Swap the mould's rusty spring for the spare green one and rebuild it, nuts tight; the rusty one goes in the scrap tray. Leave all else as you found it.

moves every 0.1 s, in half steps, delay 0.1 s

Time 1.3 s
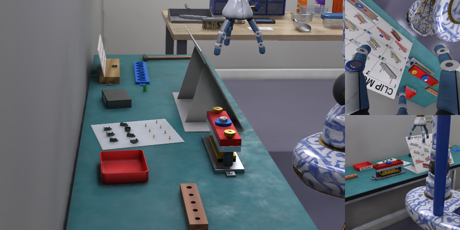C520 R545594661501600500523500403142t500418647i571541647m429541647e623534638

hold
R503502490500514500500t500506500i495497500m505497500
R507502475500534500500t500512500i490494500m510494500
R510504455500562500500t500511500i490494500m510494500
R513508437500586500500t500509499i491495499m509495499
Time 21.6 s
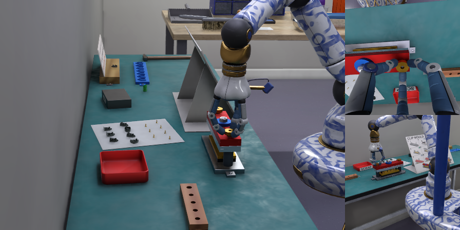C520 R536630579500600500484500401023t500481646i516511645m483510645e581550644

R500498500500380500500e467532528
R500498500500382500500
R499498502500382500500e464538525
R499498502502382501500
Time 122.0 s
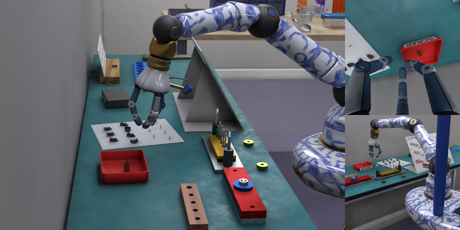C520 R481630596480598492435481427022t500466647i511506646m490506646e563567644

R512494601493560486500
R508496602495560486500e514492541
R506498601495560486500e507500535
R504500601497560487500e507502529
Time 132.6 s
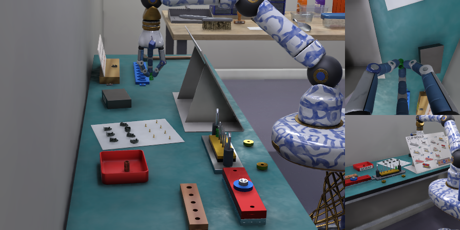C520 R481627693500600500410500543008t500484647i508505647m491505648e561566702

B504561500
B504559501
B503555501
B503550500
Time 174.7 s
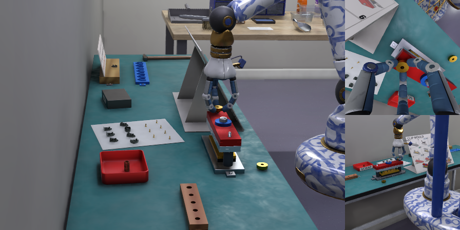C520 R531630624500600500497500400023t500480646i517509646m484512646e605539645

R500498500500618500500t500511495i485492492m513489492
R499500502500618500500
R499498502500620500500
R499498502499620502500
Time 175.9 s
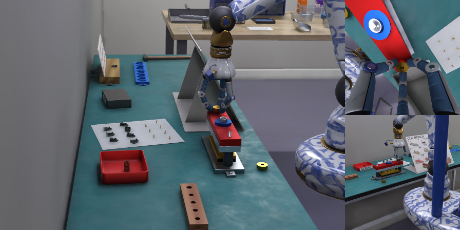C520 R531630624500600500469500595023t500480646i517509645m484511646e606537637

R500498500500620500500
R500498500498618499500
R500498500498618499500
R500498500500620500500i487492493
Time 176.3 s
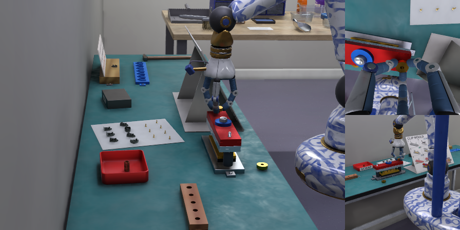C520 R531630624500600500554500584023t500480646i516509645m484511646e606537635

R501498498500612500500
R501498498500570500500
hold
hold
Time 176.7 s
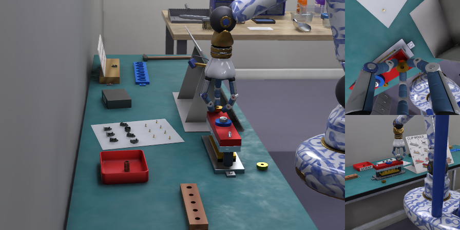C520 R531630624500600500590500544023t500480646i517509646m484511646e607537634

hold
Rt500506498i493496497m506494497
R498498499499494502500t500501500i499500500m501500500
R498498499499482502500t500499500i501500500m499500500
R500500500500466500500t500498500i501500500m499500500
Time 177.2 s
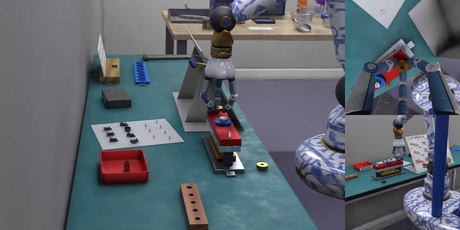C520 R531630624499600500588501547025t500480646i518511646m483512646e607537634

R500500500502432501500t500497499i502500499m498501499e499502510
R500500500502400501500
R500500500502382501500t500499500
R500500500500382500500
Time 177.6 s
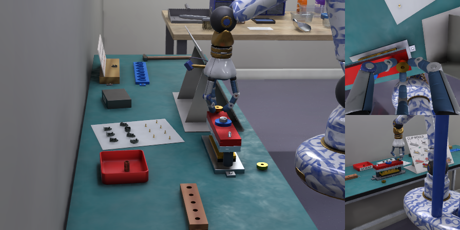C520 R531630624499600500548500588029t500477645i519511646m481512646e607537635

R500500500501382498500
R499498502502380501500m499500500
R500500500502380501500t500499501i501501501m498500501
R502500501500382500500i502501501
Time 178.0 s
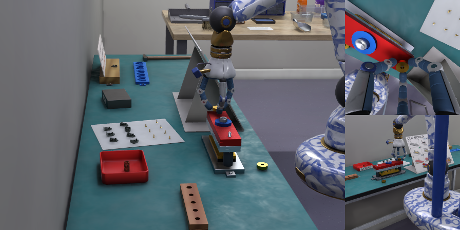C520 R531630624499600500451499587030t500477646i520511646m480513646e607538637

R500500500500380500500t500498500e496502515
R499500502502380501500
R499500502502380501500t500499500i501501500m499500500
R501498498502380499500
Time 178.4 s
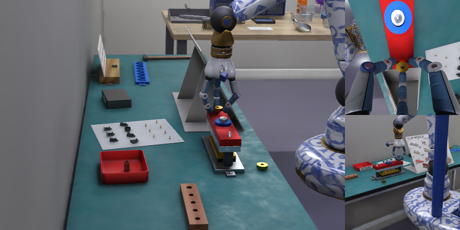C520 R531630624499600500404499528033t500475646i521512646m479513646e606538639

R500498500502380499500
R500500500500380500500
R500500500500380500500e497504518
R500500500502382501500
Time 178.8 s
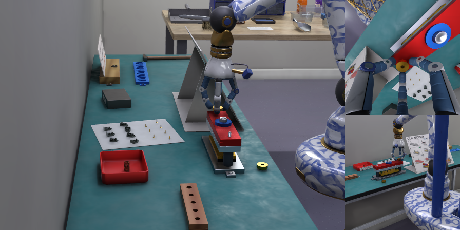C520 R531630624499600500419499442035t500475647i522513646m478513646e606538642

R500500500502382501500
R500500500502382499500
R500500500501382498500e493506525
R500500500500380500500
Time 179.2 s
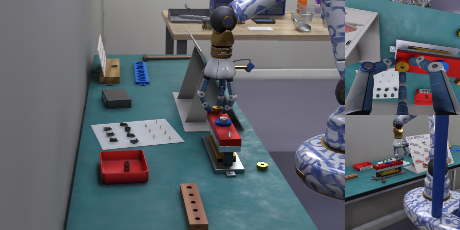C520 R531630624500600500494500400035t500475647i522513646m478513646e605539646

R500498500502380501500
R500500500502390501500
R500500500500432500500
R502500501500476500500
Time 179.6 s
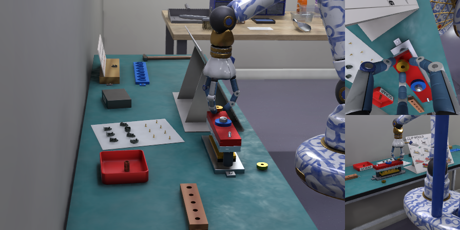C520 R531630624500600500570500428035t500475647i522513646m478513646e604540650

hold
hold
Rt500503500i498499500m502499500
R500500500500506500500t500505500i496498500m504498500
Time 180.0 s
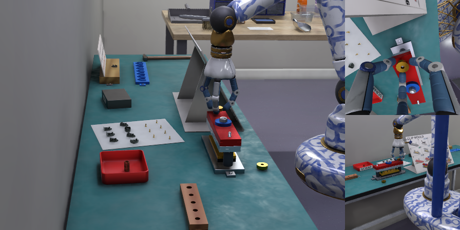C520 R531630624500600500573500431034t500475647i522512646m478513646e604540650

R500500500500518500500t500505500
R500498500500534500500t500501500i499500500m501500500
R500498500498568499500t500504498i496498498m504497498e503496490
R500500500498602499500t500508496i490495495m509494495
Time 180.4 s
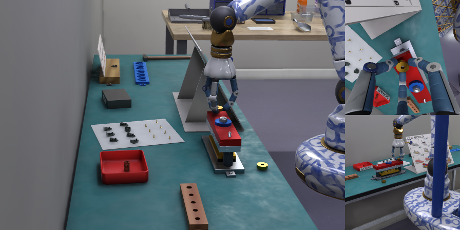C520 R531630624500600500550500413027t500479646i519511646m481511646e604540649

R500500500500616500500t500512494i485491492m515491492
R500500500500618500500m514490492
R500498500498618499500m513491493
R500498500498618499500
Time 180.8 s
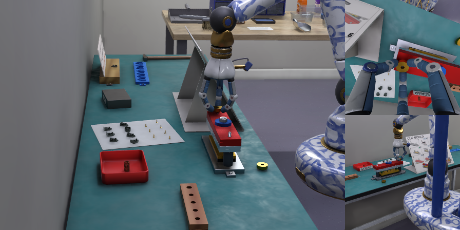C520 R531630624500600500465500406023t500481645i517510645m484511645e605539643

R500498500500618500500
R500498500500620500500m512490493
R500498500498620499500
R500498500498622499500
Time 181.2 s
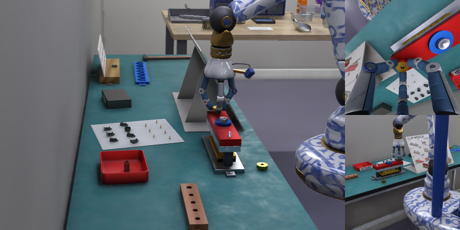C520 R531630624500600500405500469023t500481645i517510645m484511645e606538640

R500498500500620500500e502498494
R500498500500618500500
R500498500500618500500
R500498500499620502500
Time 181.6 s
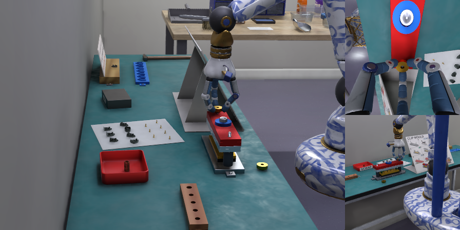C520 R531630624500600500416500554023t500480645i517510645m483510645e606538638

R500498500499620502500
R500498500498620499500
R500498500498620499500
R500498500500620500500
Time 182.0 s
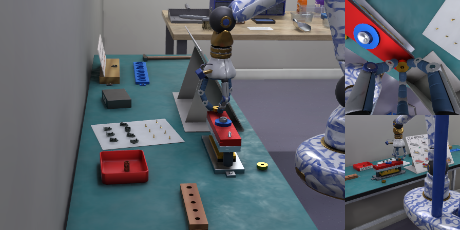C520 R531630624500600500501500600023t500480645i517510645m483510645e606537636

R500498500500620500500
R500498500500620500500
R500498500500620500500
R500498500500612500500
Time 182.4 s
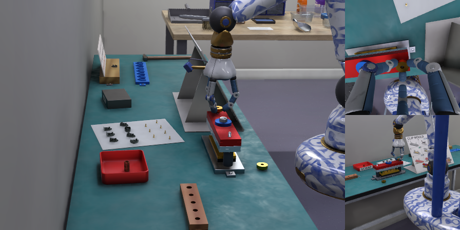C520 R531630624500600500579500562023t500480645i517510645m483510645e606537634

R498498499499570502500
R498498499499526502500
R500498500500504500500t500511495i488492494m512489493e500502508
hold
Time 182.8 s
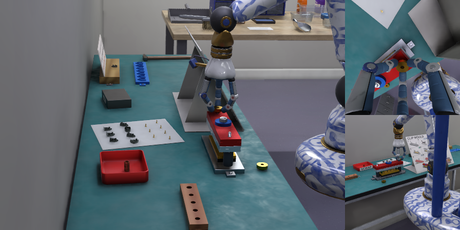C520 R531630624500600500590500544023t500481645i517510645m483510645e607537634

hold
hold
R498498499500498500500t500509496i491494495m509492495
R498498499500494500500t500503499i497498499m503497499
R500498500500484500500t500499500i501500500m499500500
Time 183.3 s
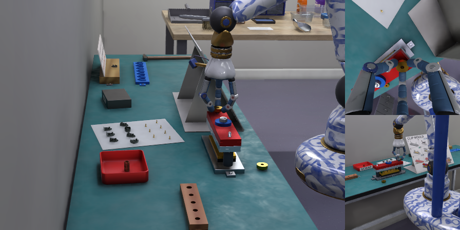C520 R531630624500600500589500545023t500480645i517510645m483510645e606537635

R500498500500466500500t500498500i501500500m499500500
R500500500500432500500t500498500i502500500m499501500
R500500500500398500500
R500500500502384501500
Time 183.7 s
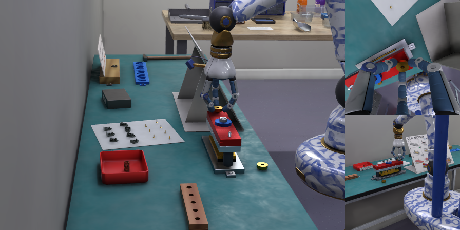C520 R531630624500600500566500575028t500478646i519511646m481511646e606538635

R500500500502380501500
R499500502500380500500
R499500502500380500500
R500500500500380500500t500499500
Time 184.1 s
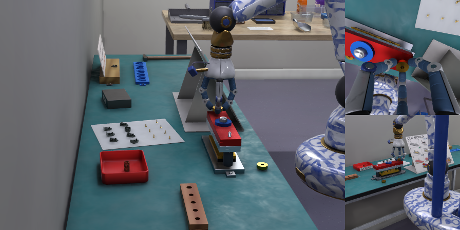C520 R531630624500600500483500598029t500477646i519511646m480511646e606538636

R500500500500382500500e498500514
R500500500502380501500t500499500i501501500m499501500
R500500500502380501500t500498500i502501500m498501500
R500498500500380500500
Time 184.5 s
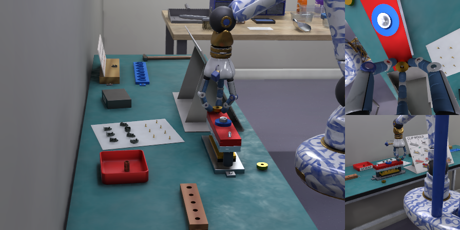C520 R531630624500600500412500548030t500476646i519512646m480512646e606538639

R499498502500380500500t500499501i502501501
R500500500502380501500
R501500498502382501500e495504517
R500500500501380498500
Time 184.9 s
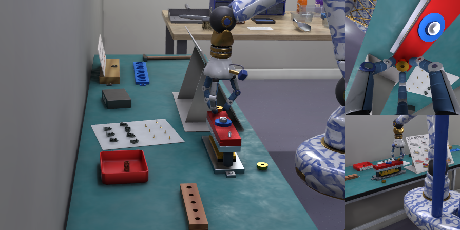C520 R531630624499600500408500462034t500475647i522513646m479512646e606538641

R499500502500380500500
R500500500502380501500
R502500501502380501500
R500500500500380500500
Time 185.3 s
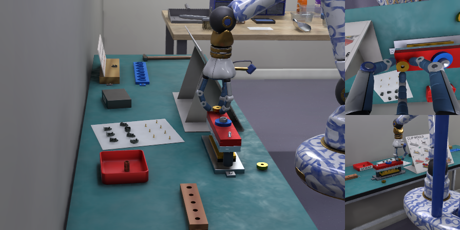C520 R531630624500600500483500401034t500475647i522513647m479512646e605539644

R500500500500380500500t500499500e493508527
R500498500502380501500
R500500500502390501500
R500500500500430500500
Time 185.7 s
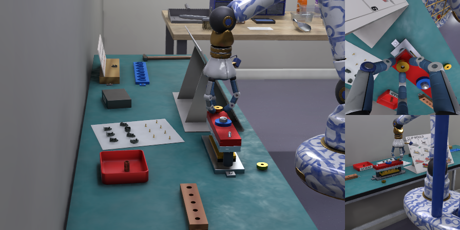C520 R531630624500600500557500418034t500474647i522513647m479512646e604540650

R500500500500476500500
hold
hold
R499500502500502500500t500503500i498498500m501499501
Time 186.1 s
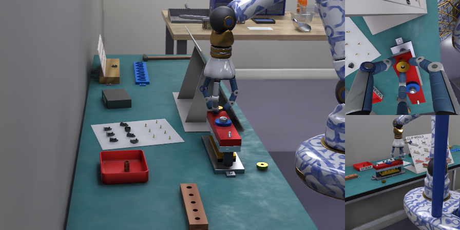C520 R531630624500600500573500432034t500474647i522513647m479512646e604541651

R499500502500506500500t500506500i496497500m503498501
R500500500500516500500m504498500
R500500500500534500500t500503499i497499499
R500500500500568500500t500506497i492496496m508496496
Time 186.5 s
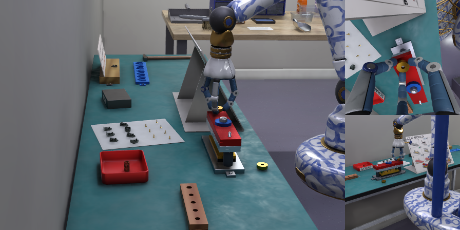C520 R531630624500600500563500422027t500480647i519510647m481511647e604540649

R501500498498602499500t500501500i498500500m502499500
R501498498498618499500i497500499m502498499
R500498500500620500500t500505498i491498497m507495497e503496482
R500500500500620500500t500511495i485493493m513491493
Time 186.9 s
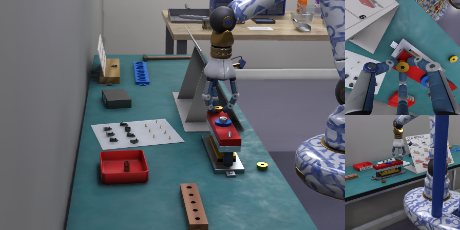C520 R531630624500600500497500400026t500479647i519510646m482511647e605539645

R500500500498618499500i487493494
R500498500498618499500i489493494m511492494
R500498500500620500500t500509496i490493495m510492495
R500498500500620500500
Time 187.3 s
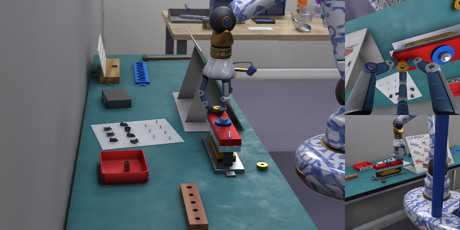C520 R531630624500600500414500449023t500480646i517509646m483511646e606538641

R500498500498618499500i491494495m509492495
R500500500498620499500
R500500500500620500500
R500498500500620500500
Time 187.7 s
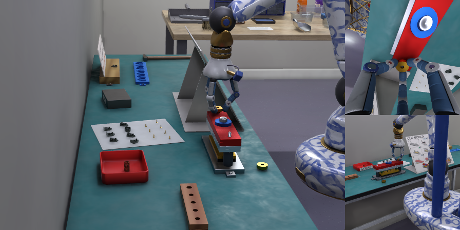C520 R531630624500600500406500535023t500480646i517509646m483511646e606538638

R500498500500620500500t500510495i490493495m510492495
R500498500500620500500e502498499
R500498500500620500500t500511495m511491494
R500498500498620501500t500512495i488491494m512490493
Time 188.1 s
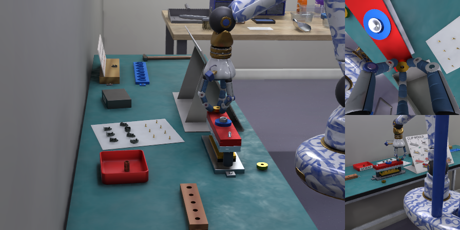C520 R531630624500600500458500591023t500480646i517509646m483510646e606538637

R500498500499620502500t500513494i487491493m513490493
R500498500500620500500
R498498499498618499500m512490493
R498498499498618499500
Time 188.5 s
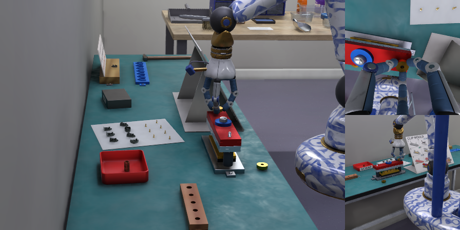C520 R531630624500600500545500589023t500480646i517509646m484510646e606537635

R498498499500612500500i489491493
R498498499500570500500
R498498499500524500500
hold
